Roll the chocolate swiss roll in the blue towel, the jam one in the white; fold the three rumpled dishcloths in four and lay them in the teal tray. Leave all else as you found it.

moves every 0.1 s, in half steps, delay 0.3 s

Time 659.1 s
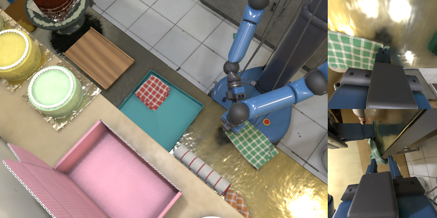C570 R577813348515530406480594526028e594746460 L561811332500600500438500578002e636744358

hold
hold
hold
hold
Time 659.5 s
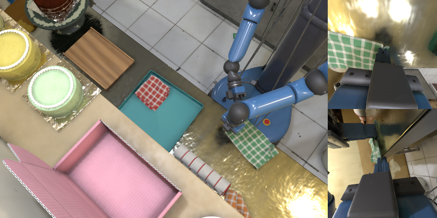C570 R577812348515530406480594526003e595746461 L561811333500600500438500578002e636744358

hold
R502488502502502506500 L502490500500496496500
R502474504506506514500 L504478500500490490500
R504462506508506520500 L506470500500484486500
R506454506508506524500 L506466500502482486500
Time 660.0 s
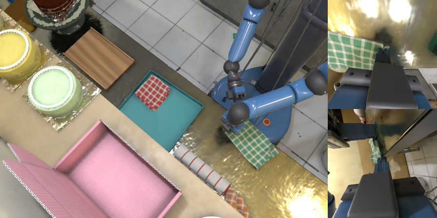C570 R577812348515530406480594526003e595746461 L561811332500600500438500578002e636744358

R504456506508504524500 L508466500502482490500
R504462506508500522500 L510470500502484494500
R504466506508496522500 L510472498504484498500
R504464506508492524500 L512472498506482502500
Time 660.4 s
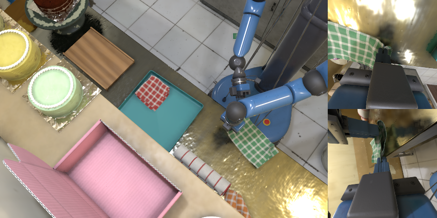C570 R577804349507537407468589533003e594744470 L562805332509600501430506571002e633743357

R504466508512490524500 L512472500508482504500
R504468508512488524500 L514472500508482504500
R502472508512486524500 L514474500508482506500
R502474510512484524500 L514476500508482508500
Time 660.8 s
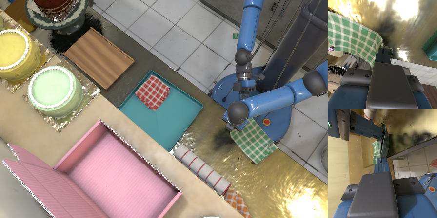C570 R578796350502543410453580537003e593742476 L565798332510599505422505562002e634743357

R502474510512482524500 L516476500508482508500
R502474508510482524500 L516478502508482508500
R504476508508482522500 L516480502506482508500
R504478510508482520500 L516482502506480508500
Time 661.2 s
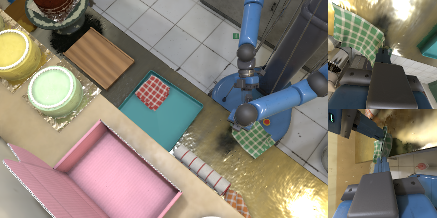C570 R579790352503552415435566538003e593741478 L568793333505599513414498551002e638744356

R504480510508482520500 L516482502506480508500
R504480508506482520500 L518484502504482506500
R504480510506482520500 L518484502504480506500
R504480510506480520500 L518486504504480506500
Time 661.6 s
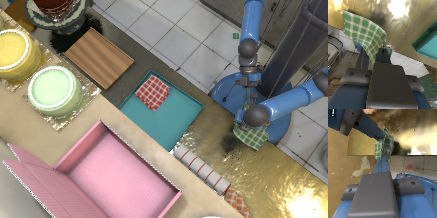C570 R579784354505559419421551532003e594741479 L571788333497598518408490537002e643746357

R504480510506480520500 L518486504504480506500
R504480510506480522500 L520486504504480506500
R504482512506478522500 L520486504504480506500
R504482512506476520500 L520486506504480506500
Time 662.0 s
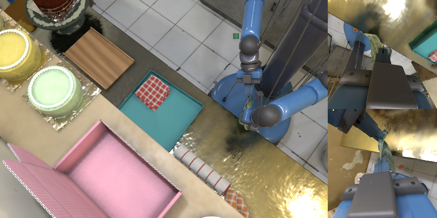C570 R580780355507564423410537522003e594741478 L575784334489597521404484523002e649747359

R504482510504476518500 L522488506504478506500
R504484510504478518500 L520490506504478506500
R504486510504476518500 L520492506504478506500
R504490510504476516500 L522492506502478504500
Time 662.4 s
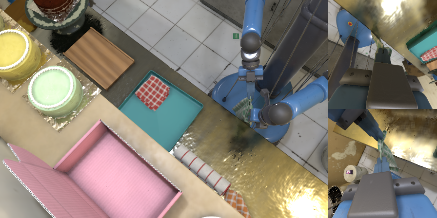C570 R581777357509569428403521508003e594741478 L580781335482596523402479508002e655748362

R502490510502476514500 L520494506502478504500
R502492508502476512500 L520496508504476504500
R502496508502474512500 L520500510504476502500
R502498508502474512500 L520502510504476502500
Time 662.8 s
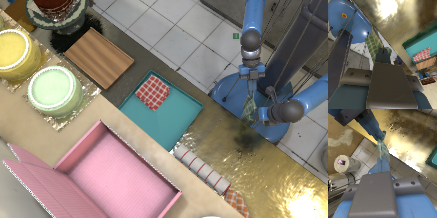C570 R582774359512572432401508491003e594742476 L584778337474594523403475491002e662749367

R502500506500472510500 L520502510504474502500
R502502506498470512500 L522504512504472502500
R502504506498470512500 L524506514504472500500
R502504506498470512500 L524508516506470500500
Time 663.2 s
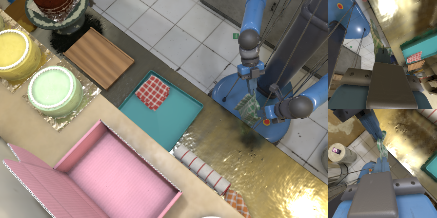C570 R582773361518575436404499472003e596742473 L589778340468592521407474473002e669748372

R500506504498470512500 L522510516506470500500
R500510504498470512500 L522510516506472500500
R500510504500472512500 L520512514504472500500
R500512504502476510500 L518514512504474500500
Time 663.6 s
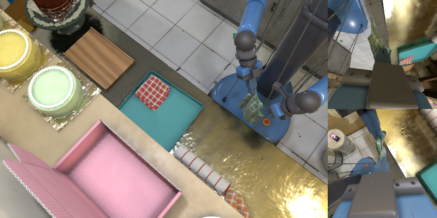C570 R583774362525576440413490451003e597743470 L594778343463591517415475453002e677747377

R500514504506480508500 L516516512506478498500
R500518502508482506500 L514520510506480498500
R498528500510486504500 L510530508508484494500
R498540500512490500500 L506542506510488492500
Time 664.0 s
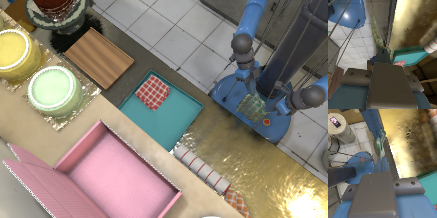C570 R583776363531578446426484434003e596745467 L598781346460591513427477436002e686745383

R498542500512492496500 L504544502508492492500
R498534502510496496500 L504536502508494492500
R498522502506498498500 L502524502
L502510500
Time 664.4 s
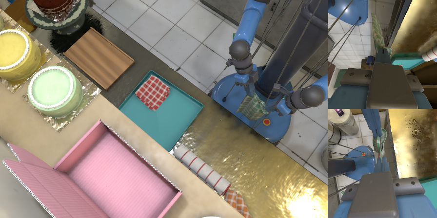C570 R583783363534583455435487425003e594746462 L600787348462591514435484426002e688744384

L502502500500500498500
hold
hold
hold
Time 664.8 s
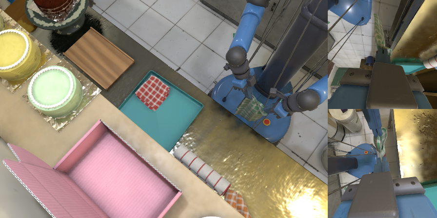C570 R583788363537584460437492423003e593747459 L600793348464592516437489423002e687744384

hold
hold
hold
hold
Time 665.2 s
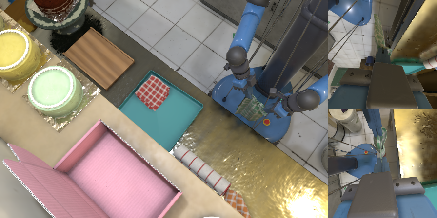C570 R583788363537584460437492423003e593747459 L600793349465592517437490423002e687744383

hold
hold
hold
hold
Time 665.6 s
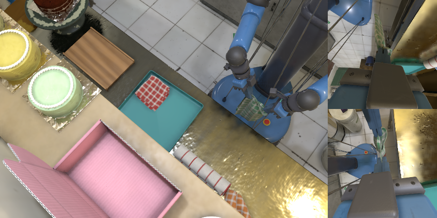C570 R583788363537584460437492423003e593747459 L600793349465592517437490423002e687744383

hold
B500498500
B500490500
B500478500
B501465500
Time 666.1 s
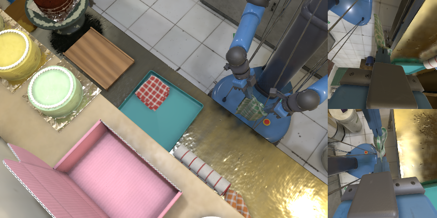C570 R583788363537584460437492423003e593747459 L600793349465592517437490423002e687744383

B501457500
B501452500
B501453500
B501458500
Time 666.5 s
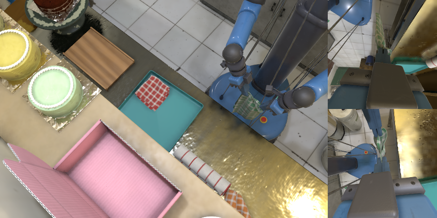C570 R578788368537584461437492423003e587747465 L595793353464592517437490423002e681744389

B501467500
B501479500
B500491500
B503493500
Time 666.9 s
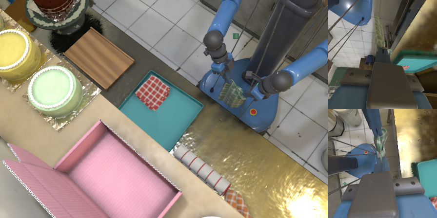C570 R561788383538583460436492423003e572747479 L578793369465592516437490423002e666744403

B510483500
B517468500
B522456500
B525450500
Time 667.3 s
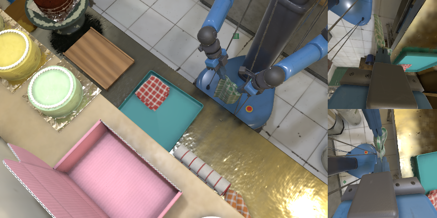C570 R556788387537584460436492423003e567747483 L574793373465592517437490423002e660744407

B525450500
B522457500
B516468500
B509483500
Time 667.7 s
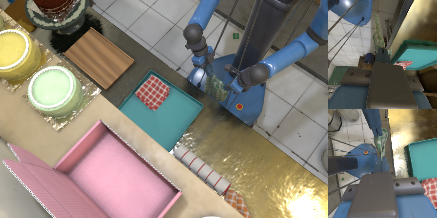C570 R538788392537584460437492423003e548747488 L555793378465592517437490423002e642744413

hold
hold
hold
hold
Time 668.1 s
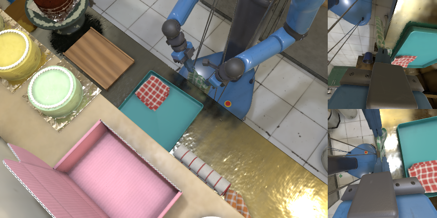C570 R520788397538583460436492423003e532747493 L538793383465592516437490423002e626744417

hold
hold
hold
hold
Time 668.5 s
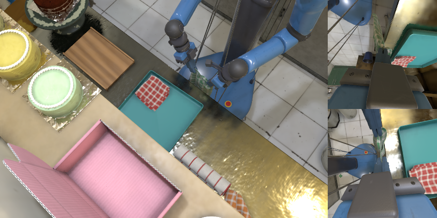C570 R523788396537584460437491423003e533747493 L540793382464592517437490423002e627744417

hold
hold
R500500500500500500500 L500500500500500500500
hold
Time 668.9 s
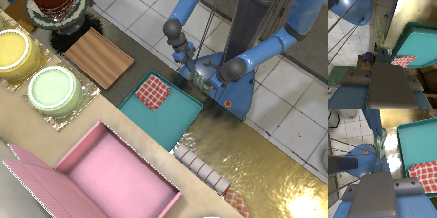C570 R522788397537584460436492423003e532747493 L539793383465592517437490423002e626744417

hold
hold
hold
hold
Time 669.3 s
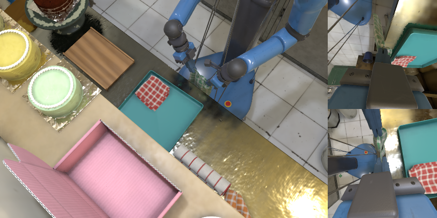C570 R522788397537584460437492423003e532747493 L539793383464592517437490423002e626744417

hold
hold
hold
hold
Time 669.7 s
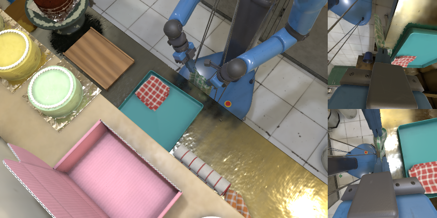C570 R522788397537584460436492423003e532747493 L539793383465592517437490423002e626744417

hold
hold
R496508496500498500500 L496510496
R492520490 L492520492500498498500
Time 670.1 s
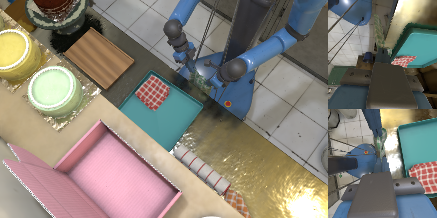C570 R522788397537584460436492423003e532747493 L539793383465592517437490423002e626744417

R486530484500496500500 L486528486502496498500
R482534478500496500500 L482532482502496498500
R480526474 L478526478502496500500
R478518472500498500500 L478516476
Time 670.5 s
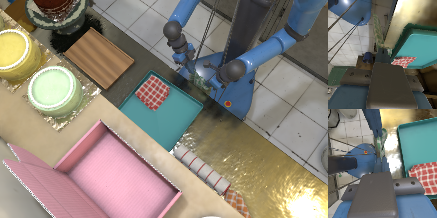C570 R522790396538584460437492423002e532747492 L538795382465592516437490423002e625745417

R478512472 L478506474
R476506470 L478502474
R474504466498500502500 L478502472498500500500
R472504464 L476500468
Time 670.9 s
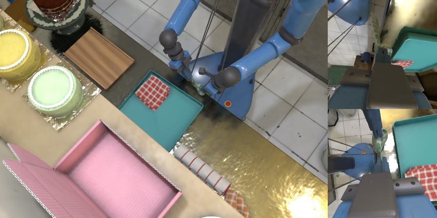C570 R517796390539584461439492421002e529748485 L534801377465592517439491421002e620746413

R470502462 L476500466
R470502462500500502500 L474500466
R472500464498500502500 L474500466498500502500
R474500464498500502500 L476498466
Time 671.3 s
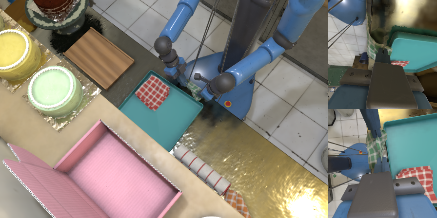C570 R511798383538583461439491421002e525749477 L529801371465592516439491421002e613748409

R472498464498500502500 L476498466496498502500
R472498464496500504500 L474498466496498502500
R472500464 L474498466496500502500
R472500464496500502500 L474498466496500504500
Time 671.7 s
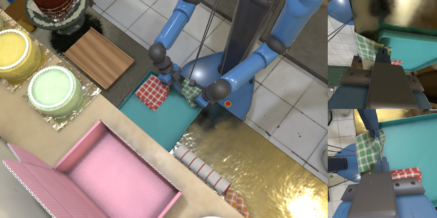C570 R505798375538584460439490421003e521748469 L523801363464592516439490421002e606748404

R472498464496500504500 L474498466496500504500
R472498464496500504500 L474498466496500502500
R474498464496500504500 L474496464496500502500
R474498464496500504500 L472496464496500504500
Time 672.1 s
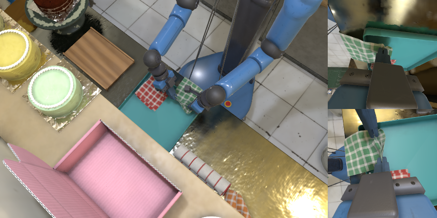C570 R499798367536583458439487422002e516747461 L517801356462592513440486421002e601749400

R472498464494500504500 L472498464494500504500
R472498464494500504500 L474498466494500504500
R474498468494500504500 L474496468494500504500
R478496472496500504500 L476496470496500504500
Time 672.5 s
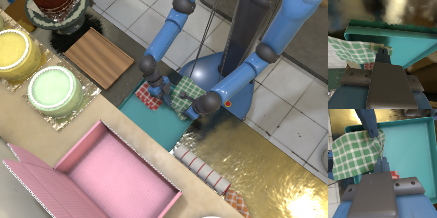C570 R493798359534583455440483422002e512745454 L511800348460591510440483422002e595748394

R482496478496500504500 L482498476496500504500
R488498484 L488498484
R494498492498500502500 L496498492
R498498498
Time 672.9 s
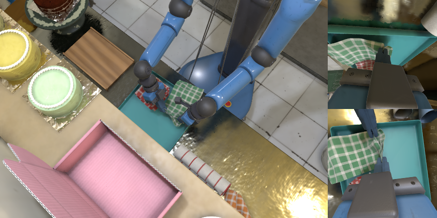C570 R487797351532582452440478423002e509743448 L505800341458590507440478423002e590747390

hold
hold
hold
hold
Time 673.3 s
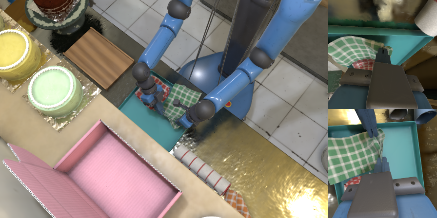C570 R485797349530582451441476423002e508742446 L504800338457590506440476423002e588746388

L498500502
hold
hold
hold
L500500498
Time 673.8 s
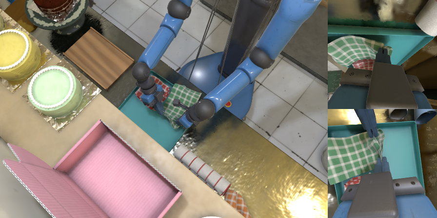C570 R485797349530582451441476423002e508742447 L503800339457590506440476423002e588746389

R498500496 L496500492498498502500
R494500490498500500500 L490498484
R490498484496500502500 L484498476496500502500
R488496480496500504500 L480498472496500502500
R486496478496500504500 L480498470496500504500
R484498478494500504500 L478496468494500504500
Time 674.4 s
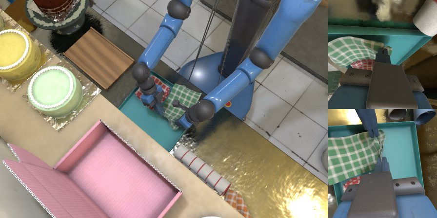C570 R485797348530581451441476423002e507741446 L502800337456590505441475423002e587746388

R482496478494500506500 L476496470494500504500
R482494476494500506500 L476494472494500506500
R480494474492500506500 L476494470492500506500
R476492472490500506500 L476494470492500506500
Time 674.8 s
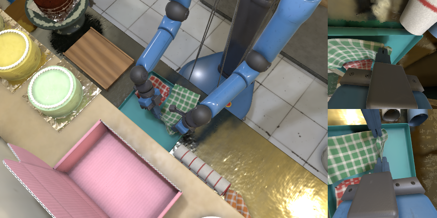C570 R481797343528581448441472424002e505740443 L498800330454589502442471424002e583745383

R474492472492500506500 L474492472492500506500
R474490470492500506500 L474492472490500508500
R474490470490500508500 L474490472490500508500
R474488470490500508500 L476490472490500506500
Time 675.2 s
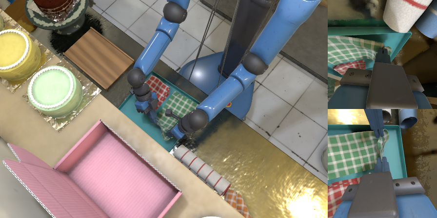C570 R477796338525579443443465426002e503738439 L492798324450587497443465426002e580743380

R476488472490500508500 L478490472490500506500
R476486472490500508500 L476488472490500508500
R476486474492500508500 L476486474492500508500
R476484472490500508500 L478486474492500508500
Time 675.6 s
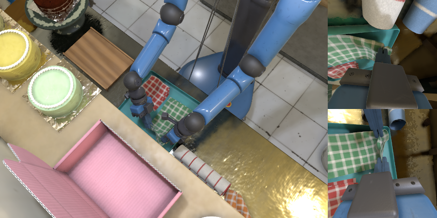C570 R471794331521576438445457429002e500735435 L486797317446584492445457429002e576741377

R476484472490500506500 L478484472490498508500
R476482474490500506500 L480484474490500506500
R480484476492502508500 L480482476490500506500
R482484478492502506500 L482484480492500506500
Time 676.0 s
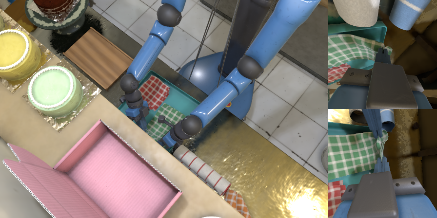C570 R465791325517572433448449432002e497731431 L481794311441580486447449432002e574739374

R486486484494500504500 L488488486494500506500
R490490488496500504500 L492490490496500504500
R496496494 L496494494
hold
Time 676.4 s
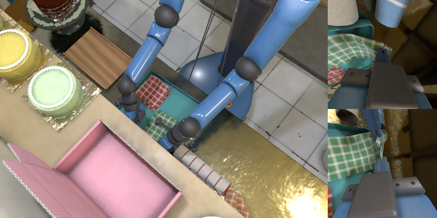C570 R461787319513569429450442435003e494728427 L477791306437576481450442435002e571738372

R500498502498500500500
hold
hold
hold
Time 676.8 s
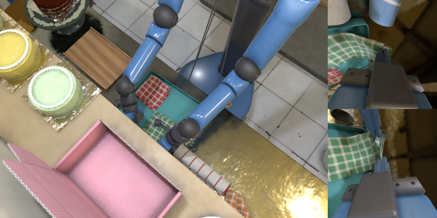C570 R459786318512568427451440436003e494727426 L475789304436574480451440436002e571737371

hold
R496500490 L494498490498500502500
R490500484498500502500 L488498482
R490498486 L488500484498498502500
R494500496500498502500 L492500494
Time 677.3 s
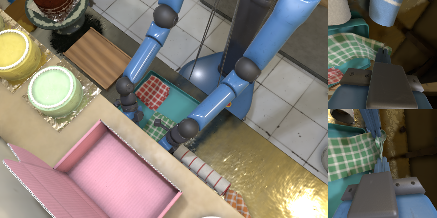C570 R459786318512567427451440437003e494727427 L475789304436574480451440436002e571737371

R498500512500494500500 L502502514502496498500
R504500526502492498500 L508500530504494496500
R510500534502494498500 L512502540506492496500
R512500536502494498500 L514502538506494494500
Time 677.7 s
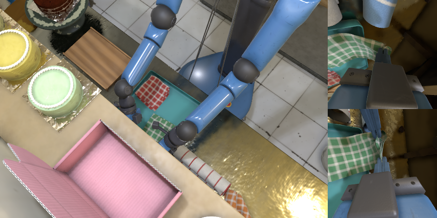C570 R457786315512567427452439437003e492724423 L473790302435573478452439437002e569735369

R514502532504496498500 L516506534508496494500
R516504528504498498500 L516506528510498494500
R518510528506500498500 L516508526510500494500
R520510528506502496500 L518508526510500492500
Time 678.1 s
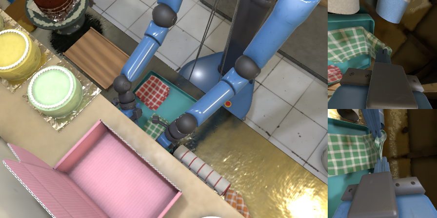C570 R459786322516568428454441434003e493728429 L476790309439576478453443432002e571738374

R520510528506500498500 L518510526512500492500
R520512528506500498500 L516508524512500492500
R518514526 L516510522512500492500
R516516524504502498500 L514512520512500494500
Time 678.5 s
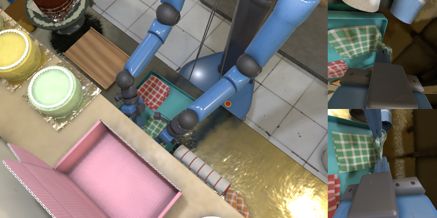C570 R463788328518570431453445431003e497733434 L479792315443581484451451428002e573740377

R516518524506502498500 L514514518512500494500
R516520522506500500500 L514518518510500494500
R516524522506500500500 L512518518510500492500
R514524520504502500500 L512518518510500492500
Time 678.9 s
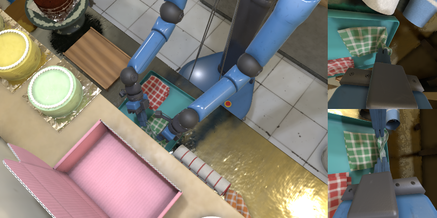C570 R467791334518573434452448430003e500737439 L483794320448585491449461424002e574740377

R514526520504502502500 L510518516510500492500
R514526520504502502500 L510520516510500490500
R512526518506502502500 L510518516510500490500
R512526518 L510518516510500490500
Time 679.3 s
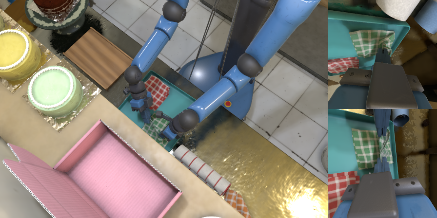C570 R470796339518575437451451428003e503739442 L485798324453588498447469421002e574740377

R510524516502502502500 L510518514508498490500
R510522514 L510516512506498488500
R508516512502500500500 L506510510502500490500
R504510508 L504506506502500492500
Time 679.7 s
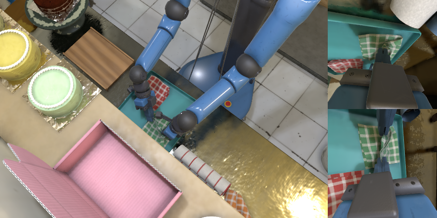C570 R473802343516578439450453427002e505741445 L488803327459591504445479419002e572739376

R502506504
L500500500
hold
hold
